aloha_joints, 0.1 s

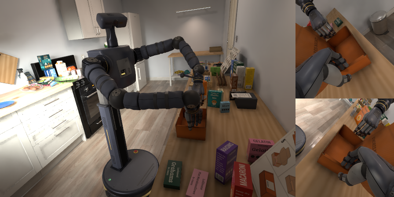R joints 67 24 -58 49 98 -87 -83, 618 -150 948, 1 2 -100, -21 98 2, 19, tips 15 29 124, 21 64 124, 4 62 123, -13 65 121, -27 67 109. L joints 104 28 -133 83 -30 31 116, 567 89 951, 1 -1 -100, -21 98 -1, 21, tips 15 -29 125, 21 -64 125, 4 -65 125, -12 -65 122, -27 -67 109. Torso joints 745. Base. Camera 842 -834 1401, -52 77 -38, 85 52 -10
[1.820, 0.488, -2.316, 1.454, -0.522, 0.540, 2.027, 0.21, 0.015, -0.029, 0.125, 0.021, -0.064, 0.125, 0.004, -0.065, 0.125, -0.012, -0.065, 0.122, -0.027, -0.067, 0.109, 1.175, 0.411, -1.020, 0.862, 1.711, -1.513, -1.453, 0.20, 0.015, 0.029, 0.124, 0.021, 0.064, 0.124, 0.004, 0.062, 0.123, -0.013, 0.065, 0.121, -0.027, 0.067, 0.109, 0.745, 0.000, 0.000, 0.000]

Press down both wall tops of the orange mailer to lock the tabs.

[1.801, 0.474, -2.314, 1.425, -0.520, 0.556, 2.021, 0.21, 0.015, -0.029, 0.125, 0.021, -0.065, 0.126, 0.004, -0.065, 0.125, -0.012, -0.065, 0.122, -0.027, -0.068, 0.109, 1.166, 0.383, -1.031, 0.777, 1.693, -1.508, -1.507, 0.23, 0.015, 0.029, 0.125, 0.021, 0.064, 0.125, 0.004, 0.066, 0.126, -0.013, 0.065, 0.121, -0.027, 0.067, 0.109, 0.743, 0.000, 0.000, 0.000]
